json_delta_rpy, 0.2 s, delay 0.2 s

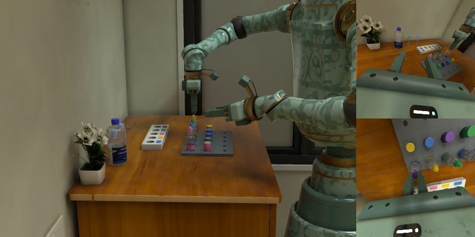R 453 -340 110, -1 0 -100, 19 98 0, 11. L 442 77 198, 70 -68 -21, -70 -71 -1, 52. Base. Camera 666 1384 520, -8 -96 -25, -100 9 -2

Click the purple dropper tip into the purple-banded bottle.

{"right": {"position": {"x": -0.6, "y": -1.0, "z": -1.4}, "grip": 0.06}}
